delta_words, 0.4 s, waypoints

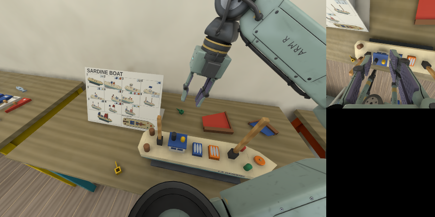R 96 244 305, -20 98 0, 97 19 -11, 39. Base. Head 12 44. Camera 1333, 0 70 72, 100 0 0

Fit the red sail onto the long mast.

R right 0 tipaway 0 B516432500
